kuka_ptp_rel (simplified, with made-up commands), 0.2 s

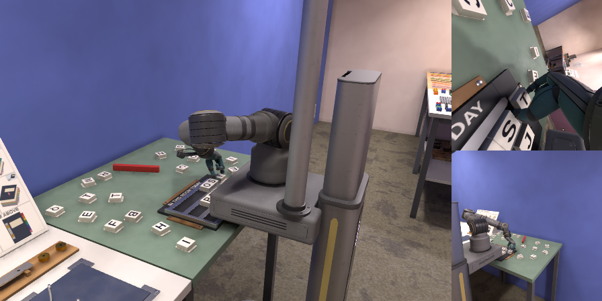R joints -77 78 -73 135 50 54 48, 284 -88 25, -34 0 -94, 0 -100 0, 24, tips 13 15 104, 12 65 105, 5 37 56. Torso joints 549. Base. Camera -265 994 587, 41 -84 -35, -89 -45 3

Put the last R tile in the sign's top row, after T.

PTP_REL {A1 -3.05, A2 -0.13, A3 0.00, A4 -0.62, A5 -0.80, A6 2.36, A7 3.16}
GRIP(30.6)
SET_thumb({thumb_x 0.0, thumb_y -3.5, thumb_z 0.0})
SET_index({index_x 0.0, index_y 2.6, index_z 0.0})
SET_middle({middle_x 0.0, middle_y -0.5, middle_z 3.7})
